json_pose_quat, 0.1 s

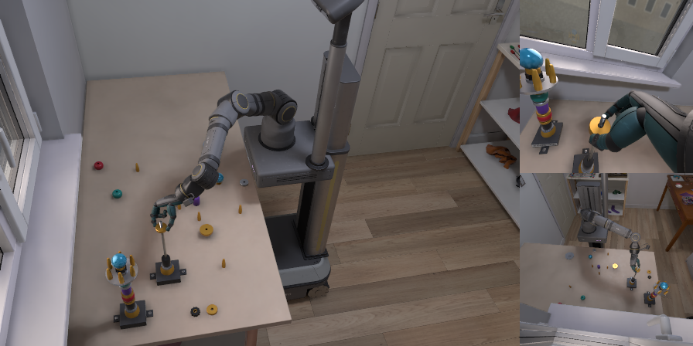R 537 443 262, 26 43 -86, 86 -52 0, 20, tips 14 16 104, 12 60 106, 5 38 55. Base. Camera 496 1432 1453, -18 -69 -70, -98 21 5
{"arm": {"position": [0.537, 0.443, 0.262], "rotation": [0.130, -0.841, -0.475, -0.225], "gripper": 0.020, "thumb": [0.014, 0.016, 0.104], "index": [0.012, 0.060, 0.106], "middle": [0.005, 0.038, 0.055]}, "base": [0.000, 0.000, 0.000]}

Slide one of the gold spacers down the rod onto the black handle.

{"arm": {"position": [0.538, 0.442, 0.255], "gripper": 0.004, "thumb": [0.014, 0.021, 0.103], "index": [0.013, 0.054, 0.104]}}
